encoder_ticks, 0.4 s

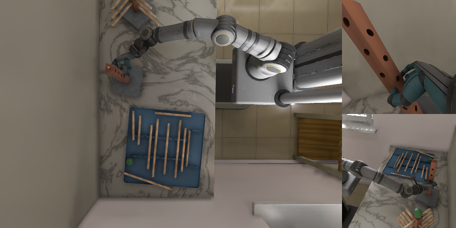R joints 22 72 27 51 74 40 -37, 729 73 188, 17 94 -28, 99 -17 0, 17, tips 15 18 92, 16 57 92, 5 38 53. Torso joints 571. Base. Camera 516 213 1106, -3 3 -100, -100 -2 3
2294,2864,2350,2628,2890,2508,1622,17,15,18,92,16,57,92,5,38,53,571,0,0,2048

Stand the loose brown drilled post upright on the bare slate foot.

2291,2891,2350,2614,2890,2508,1610,2,15,42,80,19,34,77,5,38,53,570,0,0,2048
